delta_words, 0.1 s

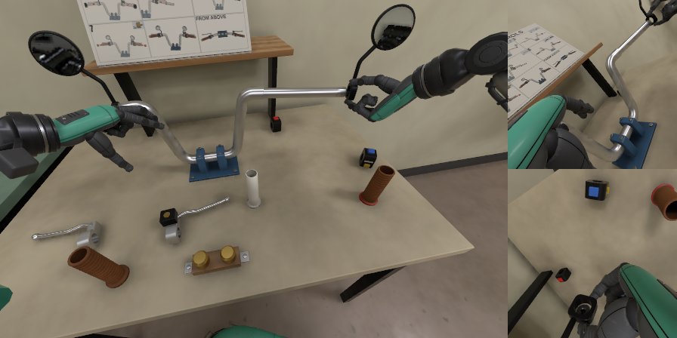R 233 202 453, -61 6 79, 3 100 -5, 19, tips 14 23 124, 15 68 125, 6 45 63, -10 43 56, -22 42 51. L -257 240 327, 26 88 38, -49 47 -74, 96, tips 15 10 124, 24 -103 125, 7 -103 125, -10 -40 66, -22 -39 60. Base. Head 14 34. Camera 460, -3 71 71, 100 5 0

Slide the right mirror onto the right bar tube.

R left 1 down 1 tipaway 1 ccw 1 tipright 1 close 15t503532489i506468487m500500500r500499500l501499501 L right 0t500500501i500500500m500499500r500500500l500500500 B500500500
